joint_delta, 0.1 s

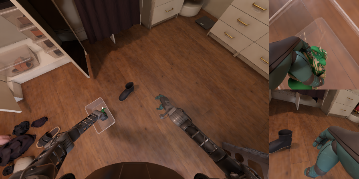R joints -20 45 -23 132 6 -53 56, 370 -178 454, 7 26 -96, 100 -2 7, 64, tips 15 7 124, 21 86 125, 4 87 125, -13 87 122. L joints 11 31 -59 49 44 -36 -122, 323 370 89, 51 35 -79, 64 46 62, 67, tips 16 -9 125, 21 -96 126, 4 -85 126, -12 -90 122. Torso joints 11. Base. Head 0 69. Camera 216 0 1150, 36 0 -93, 0 -100 0

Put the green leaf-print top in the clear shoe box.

R500500500500500500500501t500501500i500500500m500499500r500499500 L505486499473508511486485t502475497i499516502m500502500r500500500 B500500500
